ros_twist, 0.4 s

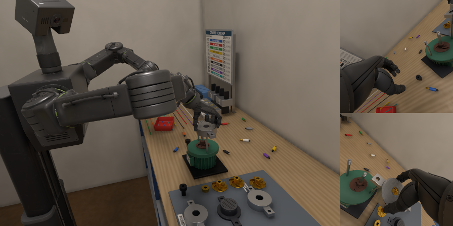R 548 -94 231, 0 0 -100, 100 0 0, 68, tips 13 0 105, 20 81 106, 5 81 106, -8 36 48, -19 35 43. L 487 186 235, -1 0 -100, -100 -1 1, 31, tips 12 -18 105, 20 -61 105, 5 -61 105, -9 -34 55, -18 -33 50. Base. Camera 285 -818 604, 17 91 -37, 97 -22 -9

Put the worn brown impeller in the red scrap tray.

right_twist: {linear: {x: -0.042, y: -0.227, z: -0.017}, angular: {x: 0.00, y: 0.00, z: 0.00}}
right_gripper: {position: 0.053}
right_thumb: {thumb_x: 0.000, thumb_y: 0.000, thumb_z: 0.000}
right_index: {index_x: 0.000, index_y: 0.000, index_z: 0.000}
right_middle: {middle_x: 0.000, middle_y: 0.000, middle_z: 0.000}
right_ring: {ring_x: 0.000, ring_y: 0.000, ring_z: 0.000}
right_little: {little_x: 0.000, little_y: 0.000, little_z: 0.000}
left_twist: {linear: {x: 0.084, y: -0.212, z: -0.012}, angular: {x: 0.00, y: 0.00, z: 0.00}}
left_gripper: {position: 0.032}
left_thumb: {thumb_x: 0.000, thumb_y: 0.000, thumb_z: 0.000}
left_index: {index_x: 0.000, index_y: 0.000, index_z: 0.000}
left_middle: {middle_x: 0.000, middle_y: 0.000, middle_z: 0.000}
left_ring: {ring_x: 0.001, ring_y: 0.000, ring_z: 0.003}
left_little: {little_x: 0.000, little_y: 0.000, little_z: 0.000}
cmd_vel: {linear: {x: 0.000, y: 0.000}, angular: {z: 0.000}}
